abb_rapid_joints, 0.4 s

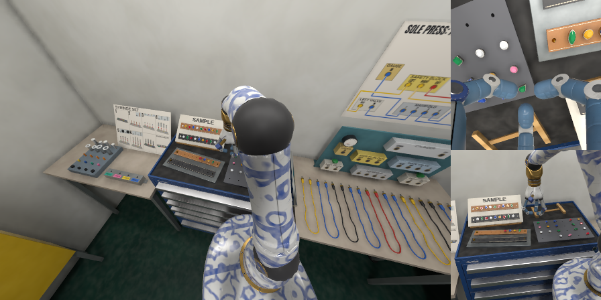R joints -27 19 -27 104 10 60 -22, 488 35 1063, -1 0 -100, 95 31 -1, 22, tips 0 -19 133, 17 9 132, -16 9 133. Torso joints 582. Base. Camera 18 138 1605, 66 -11 -74, -17 -99 0
MoveAbsJ [-26.7,19.3,-27.0,103.9,10.3,59.6,-22.3], vmax, fine, tool0;
g_MoveTo 21.7;
Set_thumb [0.0,-18.8,132.7];
Set_index [16.5,9.1,132.3];
Set_middle [-16.2,9.4,132.5];
Set_torso [581.7];
Set_base [0.0,0.0,0.0];

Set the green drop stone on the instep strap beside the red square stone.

MoveAbsJ [-21.2,29.1,-28.2,101.2,16.2,53.9,-17.2], vmax, fine, tool0;
g_MoveTo 21.9;
Set_thumb [0.0,-18.3,132.7];
Set_index [16.7,9.2,132.4];
Set_middle [-15.9,8.8,132.5];
Set_base [0.1,-0.2,0.0];
